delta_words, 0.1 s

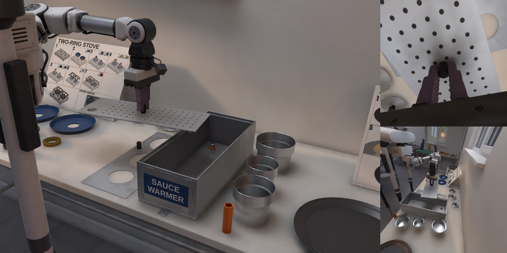R -133 403 1052, -1 100 -1, -53 -1 -85, 15. Base. Camera 1445, 1 41 91, 100 -2 0

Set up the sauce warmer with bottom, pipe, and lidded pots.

R right 32 up 2 near 16 cw 16 close 15 B500500500
